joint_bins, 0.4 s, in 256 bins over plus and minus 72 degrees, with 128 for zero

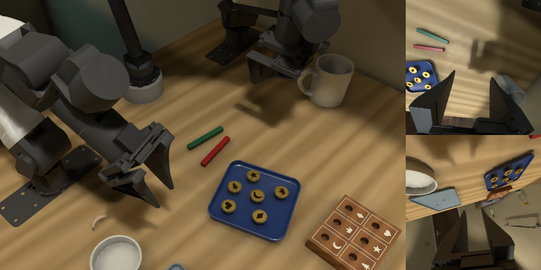R joints 11 -45 147 28 88 10, 296 -241 108, 74 18 -65, -10 98 16, 33. L joints 40 13 88 81 91 40, 264 95 132, -1 4 -100, 1 100 4, 75. Camera 555 -460 582, -43 54 -72, 78 63 0

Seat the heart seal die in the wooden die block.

146 164 112 124 132 121 112 117 116 136 132 128 118 255
